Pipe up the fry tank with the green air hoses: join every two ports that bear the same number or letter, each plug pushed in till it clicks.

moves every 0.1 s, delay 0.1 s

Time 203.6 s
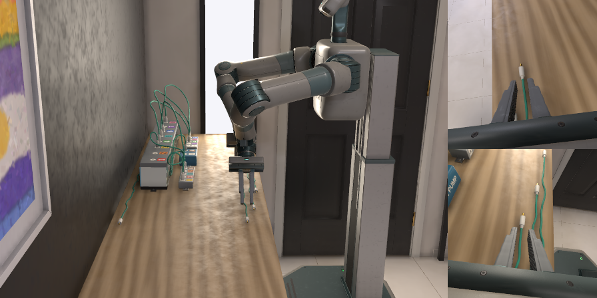C517 R518698856500577563600500501023e503605886 L521698724501578438400500499022e522594698

R501503508502500500500 L501503493497500500500
R500508517504500500500 L501508485495500500500
R500515527507501500500 L500514475492499500500
R500519533508501500500 L500518470491499501500e509523491
R500520529507501500500 L501519473e511526491
R500518521 L501518481495500500500
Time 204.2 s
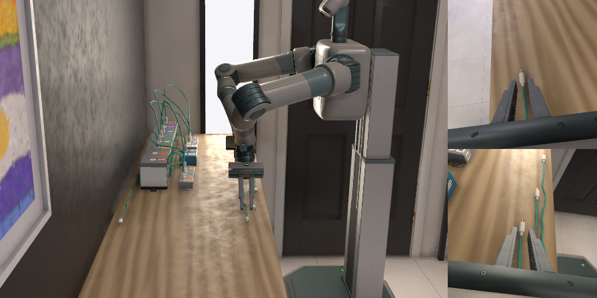C517 R518701861500574567600500500023e504608888 L521701719501574433400500499022e523598698

R501514511 L501514490
R502511506 L501511496
R501507503 L501506499
hold
hold
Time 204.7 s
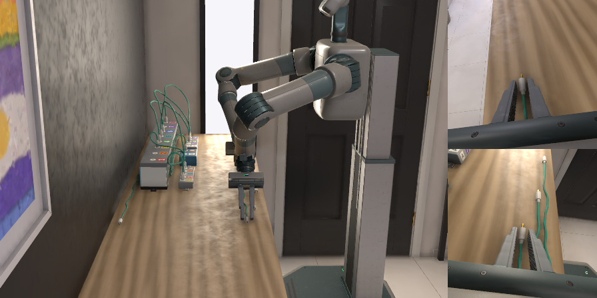C517 R518708868500571571600500500023e505612889 L521707712501571429400500498022e525604696

R501501501500500500478 L501500500500500500478
hold
hold
hold
hold
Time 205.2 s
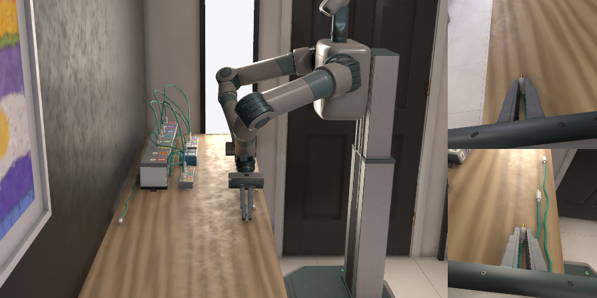C517 R517708868500570571600500500011e505612889 L521707712501570429400500498011e525604696

hold
R501497500499500500500 L501496502501500500500
R501492499496500500500 L501491503503500500500
R501481497490500501500 L501481505510500500500
R501471496483500501500 L502471506517500500500e529472458
R502461495478500501500 L502461507522500501500e545469443
R502457495476501500500 L502455507524499501500
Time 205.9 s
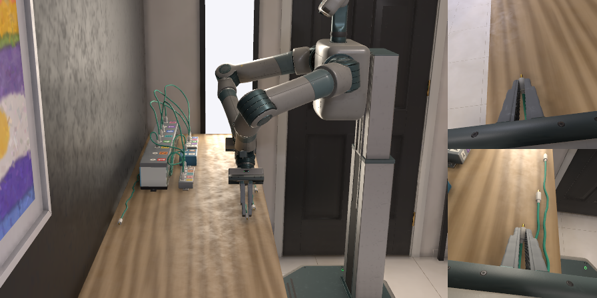C517 R517704867500575567600500500011e505607895 L520705713501574433400500499010e528599690

R502462495478504500500 L500452510522495501500
R501471496481508501500 L498453516520490501500
R501479497484511501500 L492465530518486501500
R501482497485512501500 L487478544517485502500
R501484497485513502500e516488538 L482492558517484503500
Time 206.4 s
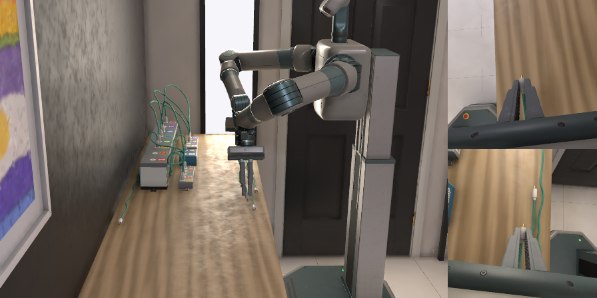C517 R518689865502592540600501493011e509595916 L520686718504592462401500490010e546588673

R499484497485513503500 L480500567517484503500
R497484498485513503500 L478503571517484504500
R494485498485513504500 L477504572517484505500e474509524
R491486500485513504500 L476501572517484506500
R488487501485513505500 L475497571517484507500
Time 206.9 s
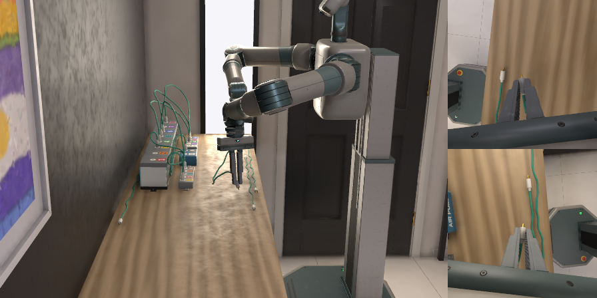C517 R517683864504598519597501475011e516591931 L511685743505599485405500468010e537589680

R485487502485513505500 L476491571516484508500
R484488502486513506500 L476487570516484508500
R483488502486513507500 L475483570515484509500e479507525
R482488502487513507500 L474481569515484510500e479504526
R481488502487513508500 L474480568515484511500
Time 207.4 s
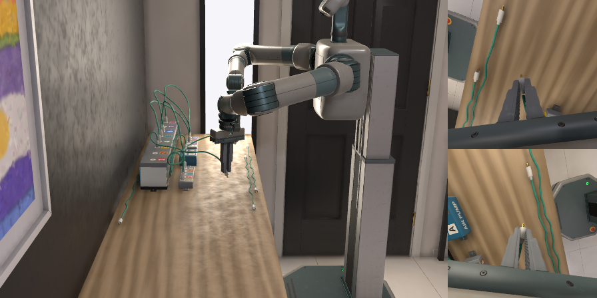C517 R511678864499600498590500457011e526591946 L501682772496600506415500447010e528593689

R481489502487513508500 L474480568514484511500
R480490503487513509500 L474480568514484511500
R480491503487513509500 L473480567513484512500
R479492504487513509500 L470481563513484513500e479512539
R479493503488513510500 L466482558512484514500
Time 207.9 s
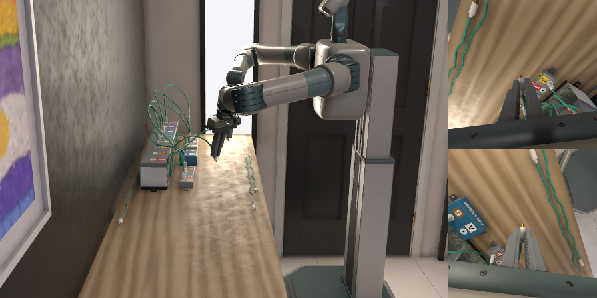C517 R503675865488598483582500443011e536592957 L490675796480596521428499431010e519596702

R478493504489513511500 L456487546512484514500
R478493504489513511500 L446492534511484514500
R478492504489513511500 L436497522510484515500
R478492504490513511500 L430499515510484516500e495522522
R477492504490513512500 L428502510508484516500
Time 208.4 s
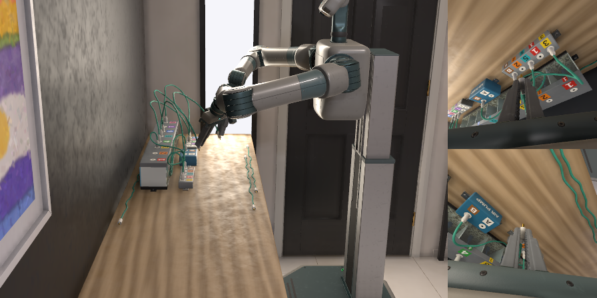C517 R493672867469590470569500427011e545596964 L470670818455585528447500415010e513602715

R478492505491513513500 L429502508507485516500
R478492505491513513500e513511507 L433503508506487513500
R479492506492513513500 L439503506504490510500
R480492505493512512500 L446504506e494508526
R482493505494511511500 L453505504501497504500e494503524
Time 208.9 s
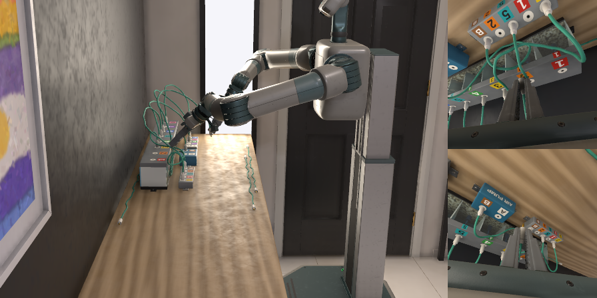C517 R484669869449579467554500416011e551600968 L442671822435572525465500406010e511611725

R485494504495508509500 L463505503
R489495502496506507500 L474503502
R494496501 L485502500
hold
R500498499500501501500
